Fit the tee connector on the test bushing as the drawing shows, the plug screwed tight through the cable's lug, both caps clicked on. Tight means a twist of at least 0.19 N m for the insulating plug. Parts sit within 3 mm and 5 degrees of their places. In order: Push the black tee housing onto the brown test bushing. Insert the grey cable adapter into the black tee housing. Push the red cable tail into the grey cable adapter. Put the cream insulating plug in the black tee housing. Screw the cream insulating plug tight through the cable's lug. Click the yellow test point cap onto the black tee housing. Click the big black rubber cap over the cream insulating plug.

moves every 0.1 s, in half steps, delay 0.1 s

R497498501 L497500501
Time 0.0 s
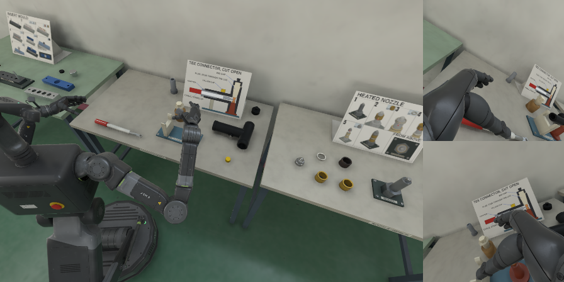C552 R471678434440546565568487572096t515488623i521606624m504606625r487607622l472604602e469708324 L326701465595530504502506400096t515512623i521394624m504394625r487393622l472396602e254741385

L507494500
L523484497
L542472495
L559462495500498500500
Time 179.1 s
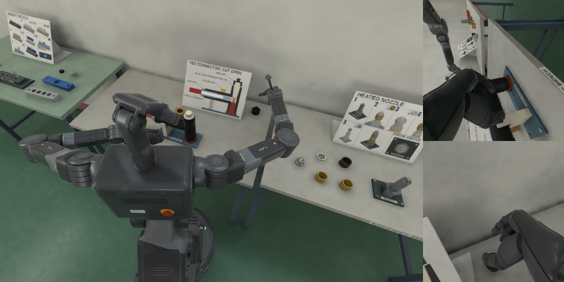C552 R587702499461570560584500554029t515516624i515577626m507544574r490540566l479539560e579669377 L434718425528563573407500536028t515483625i515424626m506456574r490460566l479460559e325680377

R498542499e503566499 L498544499e499556502
R499534497e503562499 L498538499e498552503
R498528496e504558500 L497530498e498548503
R497516498e504554500 L497520498e497544505
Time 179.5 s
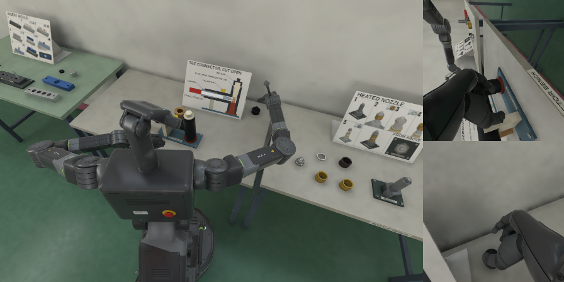C552 R588711499461570560584500554029t515516624i515577626m507544574r490540566l479539560e580682377 L434727425528563573407500536028t515483625i515424626m506456574r490460566l479460559e325691378

Re499540502 Le499530502
R499496497
L499496497
hold
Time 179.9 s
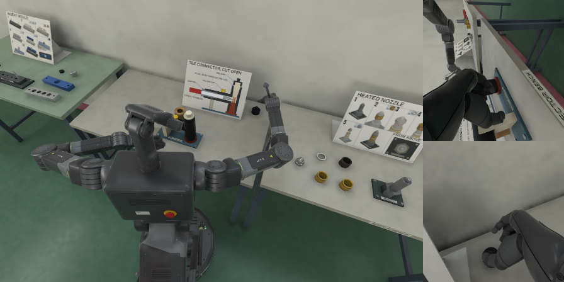C552 R588713499461569561584500554029t515516624i515577626m507544574r490540566l479539560e580690377 L434730425528563573407500536028t515483625i515424626m506456574r490460566l479460559e324697378

hold
R498512499t500499500i500501500
R502528497t500494500i500507500
R507546495t500488500i500512500
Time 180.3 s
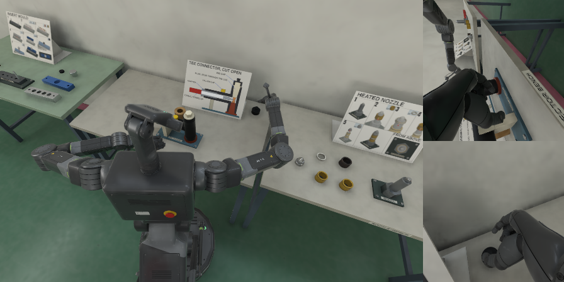C552 R588714498461570561584500554029t515516624i515577626m507544574r490540566l479539560e580690377 L434730425528563573407500536028t515483625i515424626m506456574r490460566l479460559e325697378

R511558493t501487500i500512500
R511562493
R508558493t500496500
R506544494
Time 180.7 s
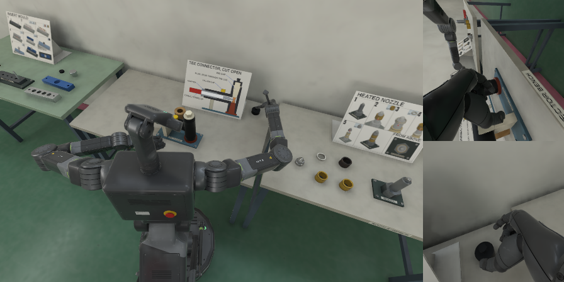C552 R590726497461570560584500554048t515503625i515590626m507544574r490540566l479539560e580694376 L434730425528563573407500536028t515483625i515424626m506456574r490460566l479460559e325697378

R503530495
R502514497
hold
hold
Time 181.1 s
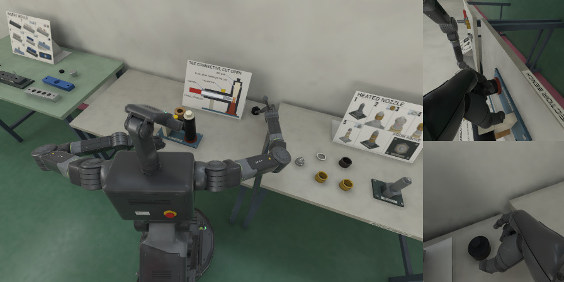C552 R591734496461570560584500554050t515502625i515591626m507544574r490540566l479539560e579696376 L434730425528563573407500536028t515483625i515424626m506456574r490460566l479460559e325697378

hold
hold
hold
R500496500
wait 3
R492506507
R486516515
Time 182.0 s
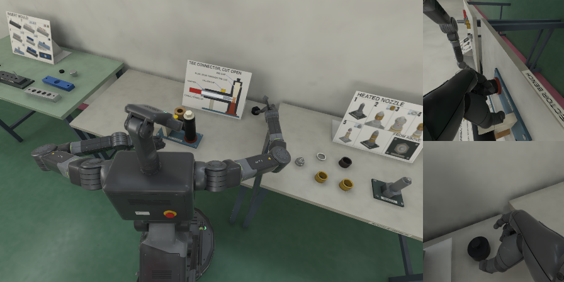C552 R591733497461570560584500554050t515502625i515591626m507544574r490540566l479539560e579696376 L434730425528563573407500536028t515483625i515424626m506456574r490460566l479460559e325697378

R481526524
R480528526
R480528523
R484522519
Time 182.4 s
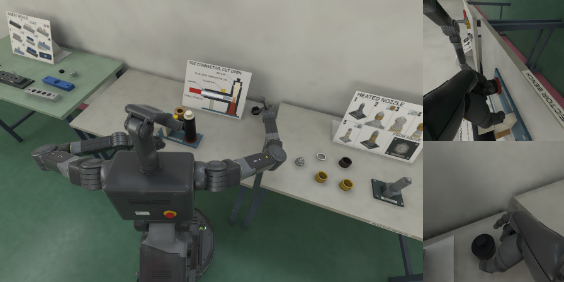C552 R588739501461570560584500554050t515502625i515591626m507544574r490540566l479539560e576700381 L434730425528563573407500536028t515483625i515424626m506456574r490460566l479460559e325697378

R488518516500502500500
R490514513
hold
R497500501
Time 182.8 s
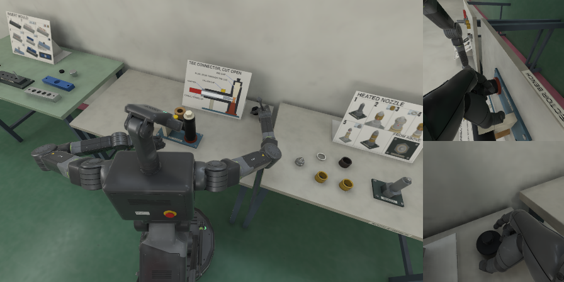C552 R586743505461570561584500554050t515502625i515591626m507544574r490540566l479539560e572702385 L434730425528563573407500536028t515483625i515424626m506456574r490460566l479460559e325697378

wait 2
Rt500502500i500498500
Rt500504500i500496500
hold
Rt500504500i500496500
Rt500504500i500496500
Ri500496500
Rt500503500i500496500
Rt500503500i500496500
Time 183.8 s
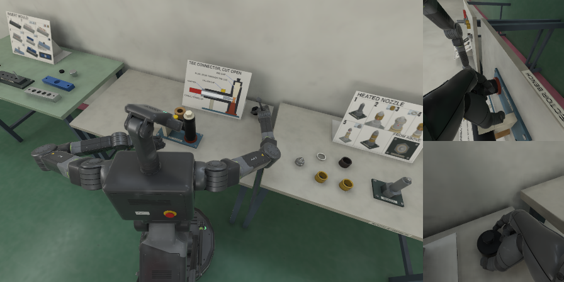C552 R585744506462570561584500554040t515508625i515583626m507544574r490540566l479539560e572703385 L434730425528563573407500536028t515483625i515424626m506456574r490460566l479460559e325697378

Rt500503500i500495500
Rt500503500i500495500
Rt501510499i501490499m500500499r500500499l500500499
Rt502522497i502479496m500500497r500500497l500500497
R498492499t502532494i503469492l501500497
R498476499m500500497r500500497
